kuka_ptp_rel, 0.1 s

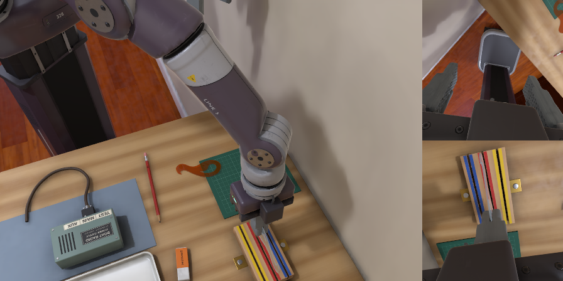R joints -7 73 15 48 -11 37 51, 611 -149 78, 13 -10 -99, -58 -81 1, 1. L joints -15 9 23 125 0 23 15, 330 120 265, 0 0 -100, 0 -100 0, 94. Torso joints 931. Camera 684 -431 740, -31 48 -82, 84 55 1

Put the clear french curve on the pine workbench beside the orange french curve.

R: PTP_REL {A1 -0.32, A2 -3.32, A3 2.68, A4 3.54, A5 1.53, A6 -4.99, A7 -0.35}
R: GRIP(0.0)
